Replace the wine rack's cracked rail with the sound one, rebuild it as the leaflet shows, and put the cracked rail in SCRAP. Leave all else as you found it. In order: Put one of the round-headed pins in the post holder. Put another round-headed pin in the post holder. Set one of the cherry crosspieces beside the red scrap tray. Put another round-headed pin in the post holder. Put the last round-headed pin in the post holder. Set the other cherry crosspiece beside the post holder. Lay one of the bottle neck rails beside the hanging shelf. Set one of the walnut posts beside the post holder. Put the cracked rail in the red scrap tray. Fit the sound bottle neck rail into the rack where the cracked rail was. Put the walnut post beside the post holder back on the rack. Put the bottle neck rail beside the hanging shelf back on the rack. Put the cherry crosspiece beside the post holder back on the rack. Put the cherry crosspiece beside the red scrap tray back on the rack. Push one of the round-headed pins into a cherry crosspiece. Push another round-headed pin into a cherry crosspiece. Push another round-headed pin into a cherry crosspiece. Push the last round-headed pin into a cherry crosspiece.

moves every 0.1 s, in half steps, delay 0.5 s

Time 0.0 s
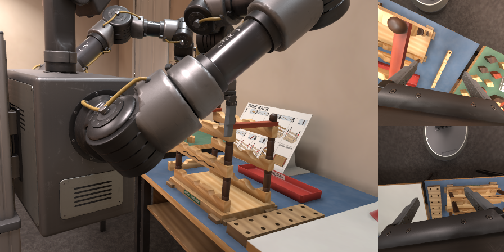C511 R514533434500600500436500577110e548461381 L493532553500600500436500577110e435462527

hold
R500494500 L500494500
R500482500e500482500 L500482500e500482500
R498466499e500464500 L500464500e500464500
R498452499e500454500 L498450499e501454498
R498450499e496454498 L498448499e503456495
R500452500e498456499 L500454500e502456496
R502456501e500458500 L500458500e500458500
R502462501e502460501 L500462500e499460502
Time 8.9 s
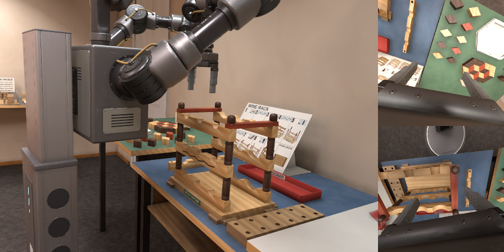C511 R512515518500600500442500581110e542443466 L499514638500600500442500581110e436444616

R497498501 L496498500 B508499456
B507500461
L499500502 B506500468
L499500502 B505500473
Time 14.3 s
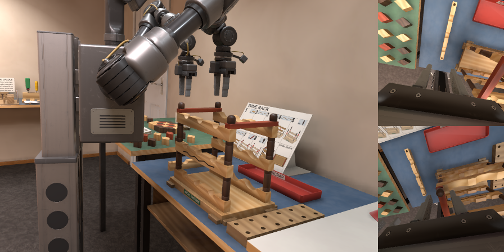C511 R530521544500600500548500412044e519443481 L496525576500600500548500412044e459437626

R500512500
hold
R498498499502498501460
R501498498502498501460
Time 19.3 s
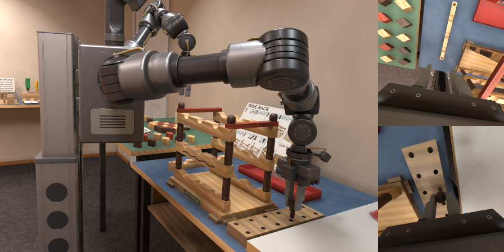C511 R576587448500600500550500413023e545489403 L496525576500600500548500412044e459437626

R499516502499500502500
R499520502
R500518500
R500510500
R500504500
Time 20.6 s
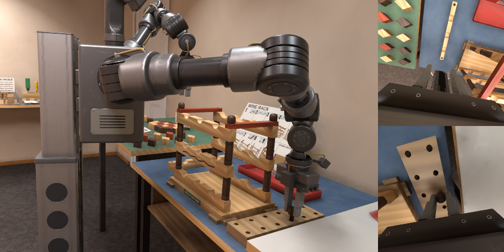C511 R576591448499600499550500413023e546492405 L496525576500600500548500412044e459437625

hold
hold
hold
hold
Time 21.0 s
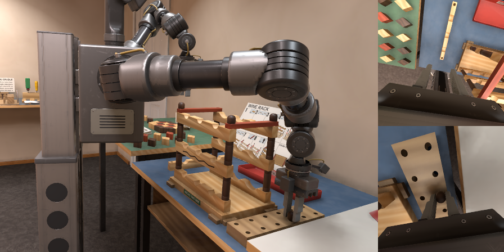C511 R576596448499600499550500413023e546495405 L495525576500600500548500412044e459437625

hold
R500498500
R500484500
R499464502
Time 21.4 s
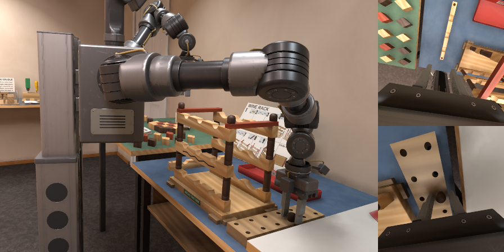C511 R576596448499600499550500413043e547495405 L496525576500600500548500412044e459437626

R496430505
R489400508
R483380512e481424493
R481374518e478420499
R480372519e473412505
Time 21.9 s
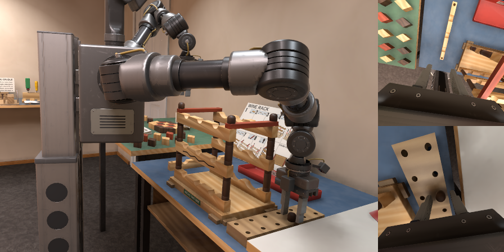C511 R576594448499600499550500413044e546494405 L496525576500600500548500412044e459437626

R478374519e468406512
R474374523e460398519
R466378530e460404525
R451388543e459412527
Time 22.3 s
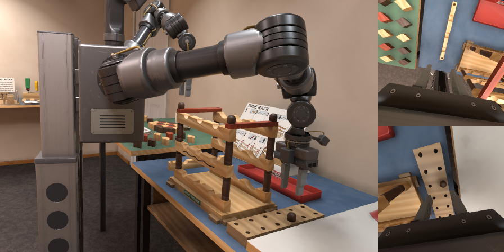C511 R574572450500600500550500413044e543483403 L496525576500600500548500412044e459437626

R439404555e458418533
R423434570e467438538
R412462580e481458542
R405478586e491470547
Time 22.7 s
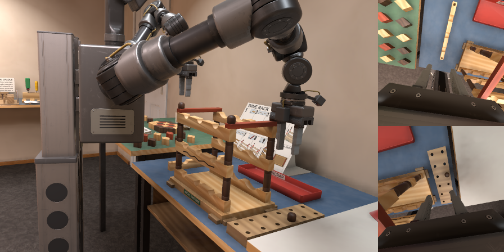C511 R569545455500600500550500413044e537463405 L496525576500600500548500412044e459437625

R404486588e496474556
R404490588502500501500e495476562
R403490590
R403488590
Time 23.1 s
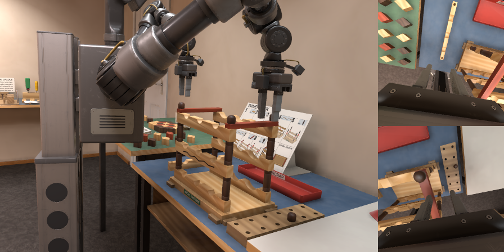C511 R555528467500600499550500413044e528447411 L495525576500600500548500412044e459437625

R401488589
R401490589
R401490590e473476596
R403490590
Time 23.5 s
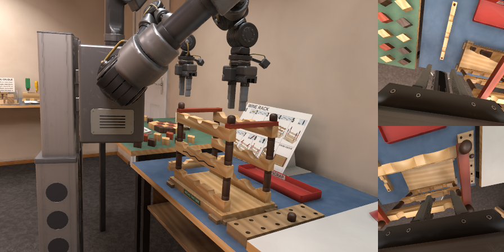C511 R535525486500600499550499413044e527440423 L496525576500600500548500412044e459437625

R407492587
R421510571502500501500
R442530553
R467546529
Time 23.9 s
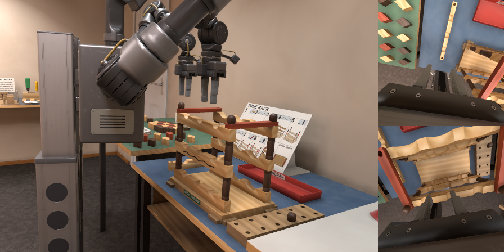C511 R514522505500600499550499413044e524436441 L496525576500600501548500412044e459437625

R489550510502500501460
R500532500502500501460
R500512500500500500460
R500500500500500500500
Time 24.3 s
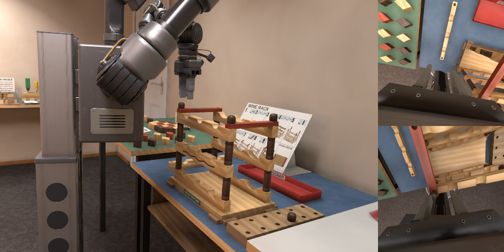C511 R496523521501600500550499413044e517432461 L495525576500600500548500412044e459437625

hold
hold
hold
hold
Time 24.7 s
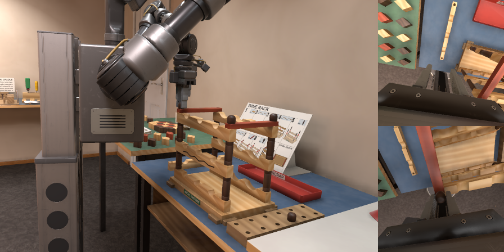C511 R494531524500600500550500413024e519437469 L496525576500600500548500412044e459437626

hold
R500502500
hold
hold
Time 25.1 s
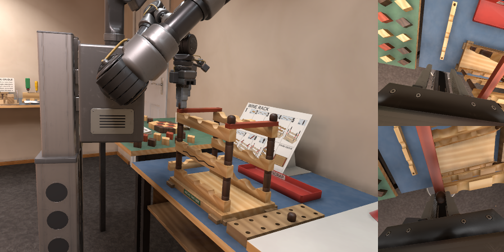C511 R494531524500600500550500413023e519437470 L496525576500600500548500412044e459437626

R502488501
R500474500e486484487
R500460500e479476479
R503450495 L500500496
R516452474 L507500481
R535460448 L516502461
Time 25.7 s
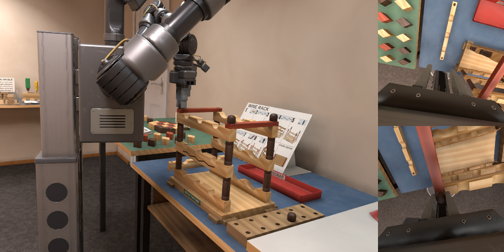C511 R494531524500600500550500413023e519437470 L495525576500600500548500412044e459437626

R559476417 L527504433
R570490396 L536506409
R574496389e520506381 L540506395500498500500e571482414
R573496391e508510383 L539506392e567486408
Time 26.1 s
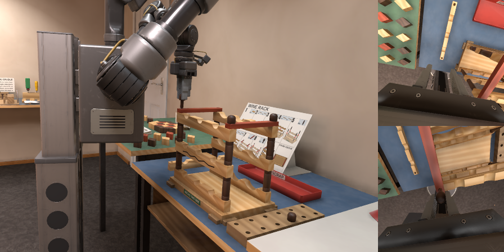C511 R494522523500600500550500413023e516433465 L496525576500600500548500412044e459437625

R573494391e504516383 L536506398e563494408
R572494392e499520389 L535506406e552500416
R574496393e491522396 L527504427e537502435
R574496393e485522405 L518504451e522502457
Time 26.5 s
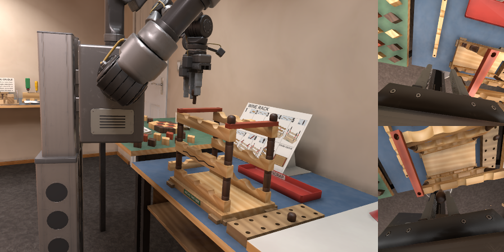C511 R507517505500600501550501413023e519432446 L502526560500600501548501413044e469434615

R570496398e472512418 L510502474498498499500e511502476
R563500408e471508434 L505500489
R552516425e488518450
R541538444
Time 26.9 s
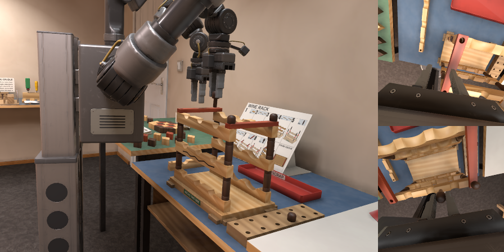C511 R522516481500600501550501413023e521435420 L509527539500600501549501413044e483432595

R539572450
R539600450
R537612449e534568465
R534618452e532570469
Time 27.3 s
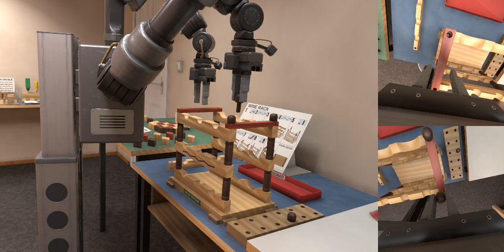C511 R536517460499600501550501413023e516439401 L511528534500600500550500413044e486433588

R528620458e536582470
R525624465e538588476
R523624469e533584482
R520626472e530588488
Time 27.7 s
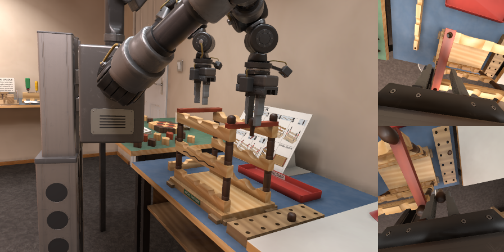C511 R544533449499600500550500413023e520449393 L511528534500600500550500413044e486433588

R517624477e526590488
R513612482e520588490
R510576489e512562492
R505534498
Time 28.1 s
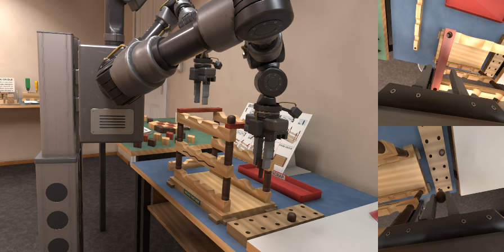C511 R550560440499600500550500413023e528466388 L511528534500600500550500413044e486433588

R501512503
L497500501
hold
hold
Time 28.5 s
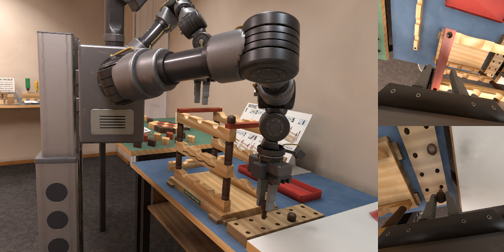C511 R553584435499600500550500413023e534485385 L512528534500600500550500413044e486433588

R498510499 L500512500
R497518501 L499524502
R499520502 L499532502
R499518502e503518499 L499532502
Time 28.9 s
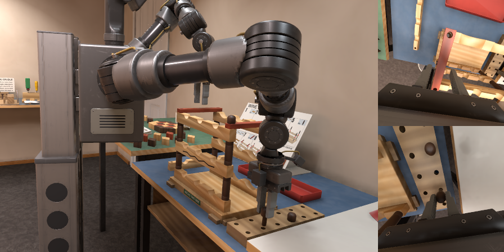C511 R554587435500600500550500413023e534489385 L511528534500600500550500413044e486433588

Re501516498 L497520501
hold
hold
L500500500500502500460
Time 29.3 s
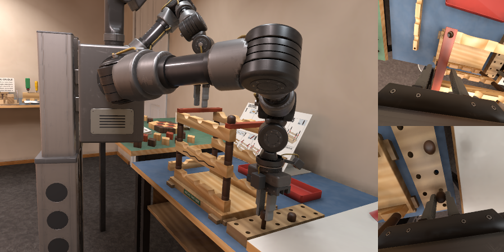C511 R553589435500600500550500413023e535490385 L511531534500600500550500413044e488434588

L502500501500502500460
L500500500500500500460
L499500502500500500460
hold
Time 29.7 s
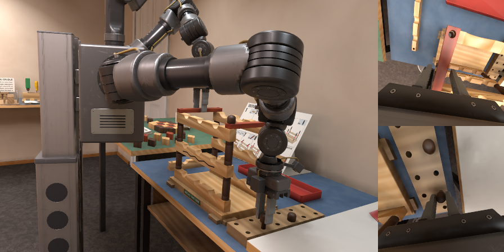C511 R553591435500600500550500413023e535493385 L511534534500600500550500413044e490436588

hold
L500500500
hold
hold
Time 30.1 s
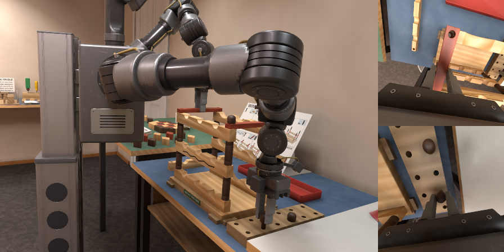C511 R553591435500600500550500413023e535493385 L511535534500600500549500413024e490436588

hold
hold
R499500502
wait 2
R497508501 L500490500
R497516501 L503482504
R499520502 L515476520
R499520502 L531476543
R499514502 L551492570
R499506502500500500521 L564514589500498500500e499518546
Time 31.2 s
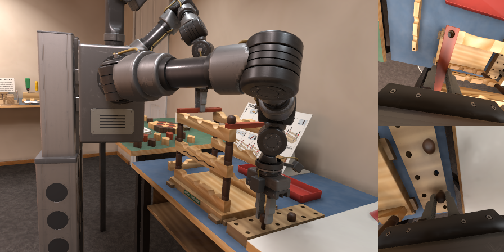C511 R553591435500600500550500413023e535493385 L511534534500600500549500413023e490436588

L567538593e509530542
L564558585e523542537
L553582571e538556533
R502498501 L544600558e545564527
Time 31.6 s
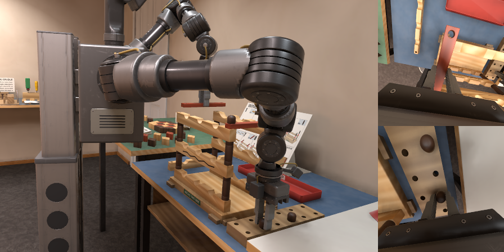C511 R553595435500600500550500413023e536495386 L516530540500600500549500413023e488435591

R500486500 L535612547e551586533
R502464501 L529616538e551598533
R504430511 L522618532e546600528
R503398521 L520620529e541606526
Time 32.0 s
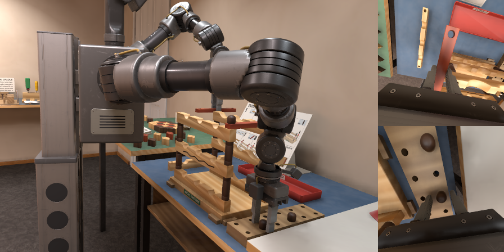C511 R553596436500600500550500413044e536496386 L530539558499600500550500413023e490441601

R505382531 L519620526e535604519
R509376537 L518622524e529602513
R511374543e492406536 L517618521e523604513
R512376545e487400542 L513606515
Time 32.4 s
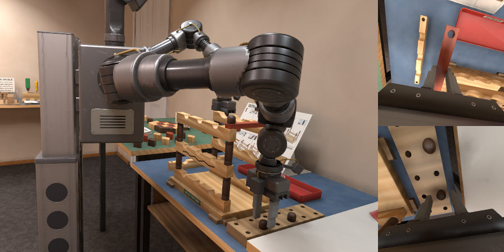C511 R553591436500600500550500413044e535494385 L537563568499600500550500413023e500459607

R514378551e482396553 L507570508
R513382557e482404562 L502534501
R516386565e485416570 L499512497
R519394573e482418582 L499506497
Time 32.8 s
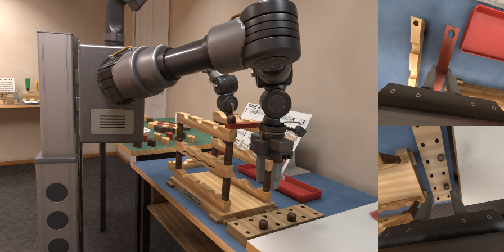C511 R555566443501600500550500413044e534479388 L541588574499600500550500413023e508480612

R525414589e488430596
R528436601e502454605
R522474590e514484588
R516510565e520504562
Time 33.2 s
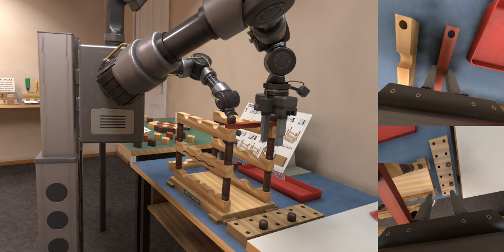C511 R558540454500600500550500413044e531458399 L543601575500600500550500413023e510494612

R510536531e520520527
R505548509502500501460e520526505
R501532498502500501460e513518495
R499510497501500498460
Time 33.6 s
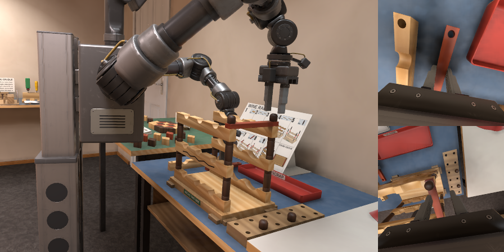C511 R563523473500600500550500413044e529444419 L543602575500600500550500413023e511494612

R498500499501500498473
L497500501
hold
hold
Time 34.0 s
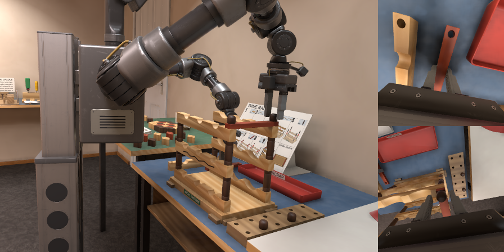C511 R565531479499600500550500413034e533447427 L543602575500600500550500413023e511494612

hold
R500488500 L500506500
R500474500 L498512499
R500458500 L498510499
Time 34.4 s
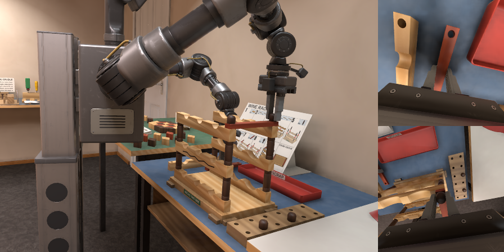C511 R565531479500600500550500413023e533448426 L542602575500600500550500413023e511494612

R500452500 L500504500500500500521
R507460490
R519480478
R534520465
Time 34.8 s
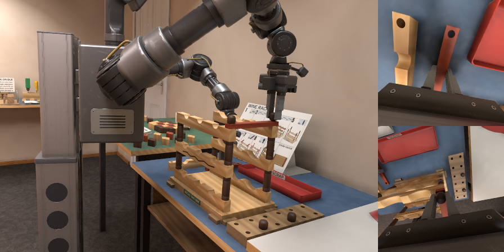C511 R565529479500600501550500413023e533447426 L542603575500600500550500413023e511495612

R543560454 L501498498
R542588451 L501492498
R541598455 L498480499500498500500
R537602458e532556479 L483448499500484500500
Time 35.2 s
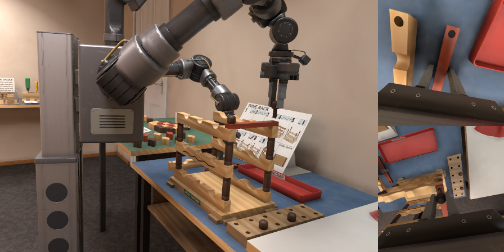C511 R566521478500600501550500413023e530443427 L542604575500600500550500413043e511496612

R535602463e532564478 L466418497500468500500
R529606465e537578477 L453404496500452500500
R528608469e535588477 L445406494500444500500
R526612472e531588481 L442408493499440502500
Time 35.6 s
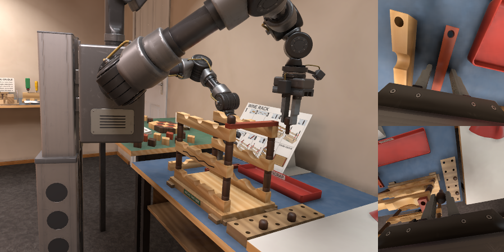C511 R575534469500600500550501413023e534450422 L542603575500600500550500413044e511495612

R523612475e526586486 L441408495499440502500
R518606480e523588489 L440406496499440502500
R514598484e518578495 L440406496501440503500
R508566493e511552501 L441406495501438503500
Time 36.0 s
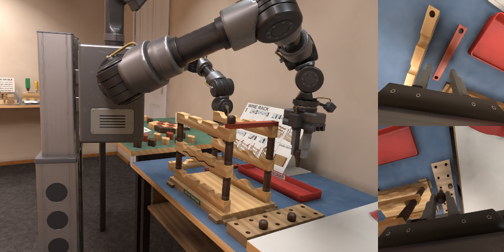C511 R582557461499600500550500413023e542464418 L535586574501600500571500429044e506485616

R503530499e504520502 L441408495499438502500
R499508502e501508498 L439408494499440502500
R497502501e501506498 L438408495499440502500
R498502499 L441408495499440502500
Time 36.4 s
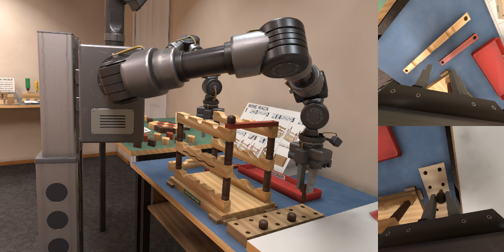C511 R586580456499600500550501413023e548483415 L523566573501600500594499466044e498472622

L445414494499444502500
L456430495501454503500
L469452496501468503500e459466498
L483476499499484502500
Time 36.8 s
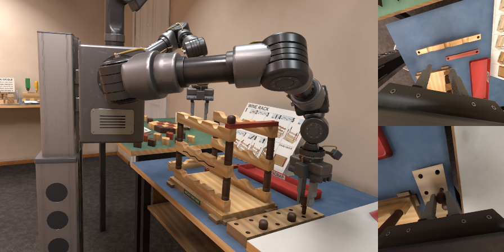C511 R587587455500600500550500413023e549490415 L510546572501600500599499510044e487458625

L494492499499494502500
hold
hold
R503508499
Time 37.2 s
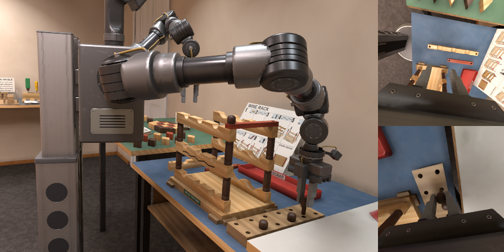C511 R587587455500600501550500413023e549490415 L500530571501600500589499545044e474447626

R505516498
R503520499
R502518501
hold
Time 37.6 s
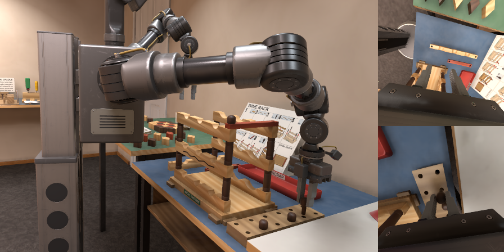C511 R587587455500600500550500413023e549490415 L499528571500600500587500550044e470444626

R500504500
hold
R500500500
R500500500
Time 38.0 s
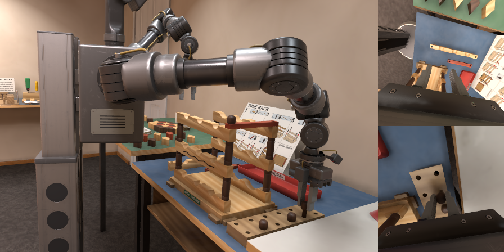C511 R588590455500600500550500413023e550492415 L499528571500600500587500550044e470444626

R500508500
R500516500
R500520500
R500518500
R500514500
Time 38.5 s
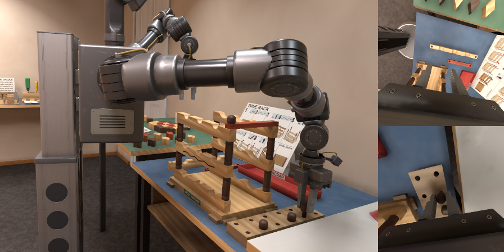C511 R588591455500600500550500413023e550493415 L499528571500600500587500550044e470444626

R500506500498500499521
hold
hold
hold
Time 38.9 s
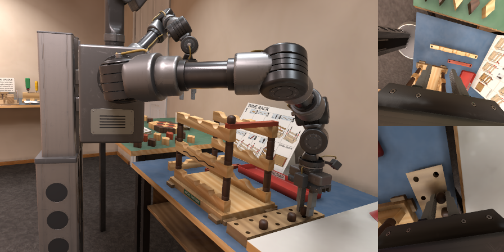C511 R588595455500600500550500413023e550495416 L499528571500600500587500550044e470444626

R500500500
hold
R500498500
R500484500
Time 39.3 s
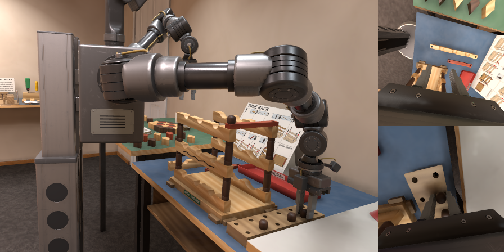C511 R588596455500600500550500413034e550496416 L499528571500600500587500550044e470444626

R497464501
R487434500
R475406502e482434476
R462390502e477424474
R452388504e473428472
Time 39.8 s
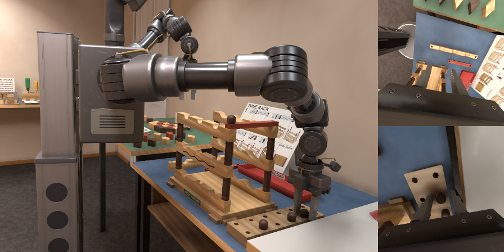C511 R588596455500600500550500413044e550496416 L499528571500600500587500550044e470444626

R449384505e469428472
R447388504e464420479
R443390504e458414485
R437392504e450410488
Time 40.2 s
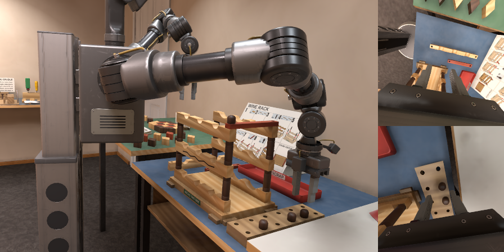C511 R584580455501600500550500413044e548487413 L499528571500600500587500550044e471444626

R429396505e446414488
R422402506e446426484
R412412505e440428483
R403426505e438434482
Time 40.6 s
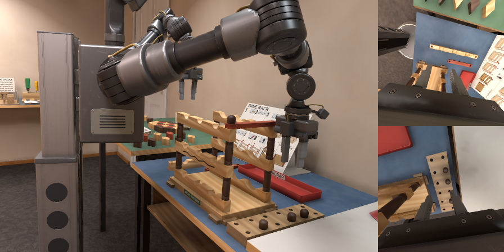C511 R573556456501600500550499413044e541471407 L499528571500600500587500550044e471444626

R393442507e443450480
R392458509501500503500e453466478
R413486508
R438514504
